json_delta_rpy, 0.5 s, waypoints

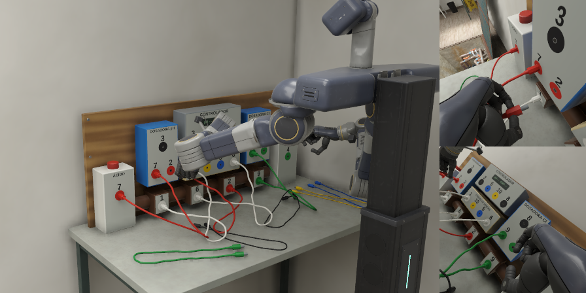R 495 -322 218, 52 31 -80, 62 51 60, 12, tips 17 28 106, 17 67 108, 6 43 74, -10 40 66, -21 39 59. L 591 191 177, 40 -16 -90, -4 -99 16, 3, tips 18 -34 106, 18 -58 108, 6 -46 61, -10 -44 54, -22 -43 50. Base. Camera -866 1221 769, 75 -61 -26, -63 -78 1

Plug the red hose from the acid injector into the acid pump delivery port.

{"right": {"position": {"x": -0.1, "y": -0.1, "z": 0.1}, "thumb": {"thumb_x": 0.1, "thumb_y": 0.0, "thumb_z": 0.0}, "index": {"index_x": 0.0, "index_y": -0.2, "index_z": -0.1}, "middle": {"middle_x": 0.0, "middle_y": 0.3, "middle_z": 0.0}, "ring": {"ring_x": -0.1, "ring_y": -0.2, "ring_z": 0.0}, "little": {"little_x": 0.3, "little_y": 0.0, "little_z": 0.0}}, "left": {"position": {"x": 42.8, "y": 6.3, "z": -9.7}, "rotation": {"roll": 0.5, "pitch": 0.0, "yaw": 2.0}, "grip": 0.00, "thumb": {"thumb_x": 3.6, "thumb_y": -27.1, "thumb_z": -18.4}, "index": {"index_x": 6.9, "index_y": 26.2, "index_z": -21.3}, "middle": {"middle_x": 0.0, "middle_y": 0.0, "middle_z": 1.0}, "ring": {"ring_x": 0.0, "ring_y": 0.0, "ring_z": 1.0}, "little": {"little_x": 0.5, "little_y": 0.2, "little_z": 0.2}}, "base": {"forward": 0.0, "left": -0.1, "turn_left": 0.0}}
